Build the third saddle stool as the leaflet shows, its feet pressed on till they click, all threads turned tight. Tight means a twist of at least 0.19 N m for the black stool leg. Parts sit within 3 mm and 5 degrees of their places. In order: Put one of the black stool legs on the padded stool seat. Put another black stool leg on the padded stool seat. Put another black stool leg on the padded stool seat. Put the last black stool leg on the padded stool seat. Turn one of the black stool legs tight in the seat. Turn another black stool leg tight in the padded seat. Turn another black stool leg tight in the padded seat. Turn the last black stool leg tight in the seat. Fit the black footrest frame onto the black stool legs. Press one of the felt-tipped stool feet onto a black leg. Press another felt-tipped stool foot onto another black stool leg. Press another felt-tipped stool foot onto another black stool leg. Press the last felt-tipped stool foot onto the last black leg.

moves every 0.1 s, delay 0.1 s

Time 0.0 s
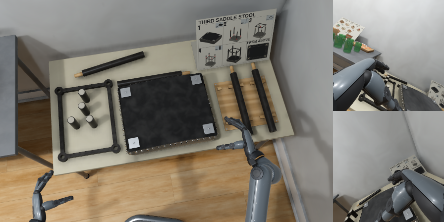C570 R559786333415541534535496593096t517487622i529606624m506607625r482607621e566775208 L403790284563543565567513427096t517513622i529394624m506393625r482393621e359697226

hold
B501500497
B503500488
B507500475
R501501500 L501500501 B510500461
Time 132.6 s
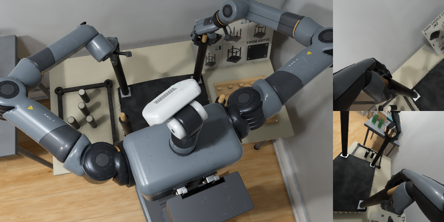C570 R541771428510599498406511531030t518524623i526571625m506569624r486564621e619690369 L452773409499599489497489401030t516476623i526431625m506429625r486436621e400684328

R500499498499531500500 L499499499501529499500
R500499498499516501500 L499499499502514500500
L499499500501504500500
hold
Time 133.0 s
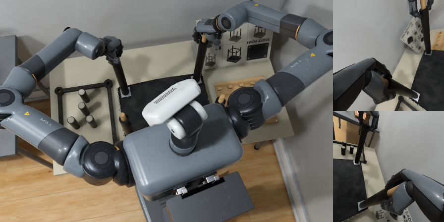C570 R541771428508600494422510561030t518524623i526571625m506569624r486564621e620688366 L452773409496599491464490407030t516477623i526431625m506429625r486436621e396689325

hold
Rt503521494
R500499499500500500500
hold
hold
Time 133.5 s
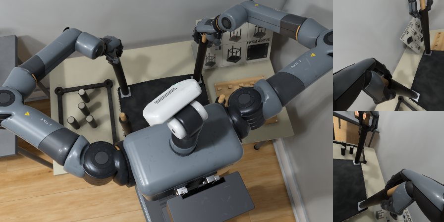C570 R541771428508600495421509561030t518524623i526572625m506569624r486564621e620688366 L452773409496599490464490407030t516477623i526431625m506429625r486436621e396690324

hold
R500500499500500500500
hold
hold
hold
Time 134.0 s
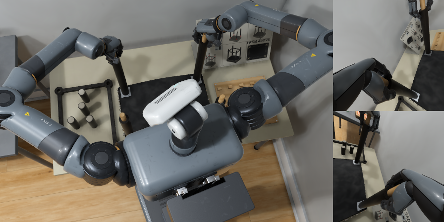C570 R541771428508600496421509560030t518524623i526572625m506569624r486564621e620688365 L452773409497599490464490407030t516477623i526431625m506429625r486436621e396690324

R499499499498499500500t502515496i499488497m500495498 L499499500500497500500t501484496i499509498m500506498
R499499498498494500500t500504499i500497499m500499499 L499499500500492500500t500495499i500503499m500502499
R499499497498481500500t500499500i500501500m500501500r500501500 L499499500500480500500t500501500i500499500m500499500r500499500
R499499497499468500500t500499500i500501500m500501500r500502500 L499499499500467500500t500501500i500499500m500499500r500498500
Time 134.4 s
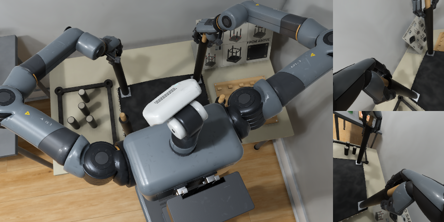C570 R541771427509599495414510550033t518523623i526573625m506571624r486564621e620688366 L451773409498599490478490403032t516478624i526430625m506428625r486435621e397687325

R499499498499461500500t501498500i500501500m500501500r500503500 L499499499500460500500t500501500i500498500m500498500r500497500e511489513
R500499499499454500500t500498500i500502500m500501500r500503500e492518517 L499500500500454500500t500502500i500498500m500498500r500497500
R500500499499447501500t500494500i501505500m500505500r499508500 L500500500500448500500t500506500i501494500m500494500r499492500
R501501499499443501500t499494500m500506499r499511500 L500500501500443500500t501506500i501493500r499489500
